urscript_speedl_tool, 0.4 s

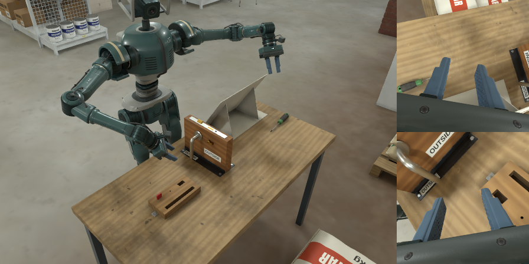R -114 949 1097, 58 75 32, 26 20 -94, 50. L 376 737 1477, 18 82 -54, -94 -1 -33, 36. Base. Camera 1131, 0 60 80, 100 0 0

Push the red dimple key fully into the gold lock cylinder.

speedl(in_tool([-0.043, 0.093, -0.050, -0.46, -0.46, 0.80]), a=5) # right
rq_move(138) # right
speedl(in_tool([0.000, 0.000, 0.000, 0.00, 0.00, 0.00]), a=5) # left
rq_move(172) # left
set_base([0.000, 0.000, 0.000])
